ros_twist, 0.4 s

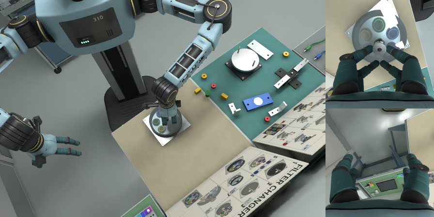R 527 -214 234, 0 0 -100, 0 100 0, 112, tips 19 -66 131, 19 66 131, -19 66 131, -19 -66 131. L 449 182 79, -1 0 -100, -97 23 1, 24, tips 19 19 131, 19 -21 131, -19 -8 127, -19 8 127. Base. Camera 827 139 995, -41 3 -91, 28 96 -10

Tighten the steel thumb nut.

right_twist: {linear: {x: 0.000, y: 0.000, z: 0.000}, angular: {x: 0.00, y: 0.00, z: 0.00}}
right_gripper: {position: 0.112}
right_thumb: {thumb_x: 0.000, thumb_y: 0.000, thumb_z: 0.000}
right_index: {index_x: 0.000, index_y: 0.000, index_z: 0.000}
right_middle: {middle_x: 0.000, middle_y: 0.000, middle_z: 0.000}
right_ring: {ring_x: 0.000, ring_y: 0.000, ring_z: 0.000}
left_twist: {linear: {x: 0.015, y: -0.009, z: 0.001}, angular: {x: 0.00, y: 0.01, z: -0.89}}
left_gripper: {position: 0.026}
left_thumb: {thumb_x: 0.000, thumb_y: 0.026, thumb_z: 0.005}
left_index: {index_x: 0.000, index_y: -0.036, index_z: 0.010}
left_middle: {middle_x: 0.000, middle_y: -0.001, middle_z: 0.000}
left_ring: {ring_x: 0.000, ring_y: 0.005, ring_z: -0.003}
cmd_vel: {linear: {x: 0.000, y: 0.000}, angular: {z: 0.000}}
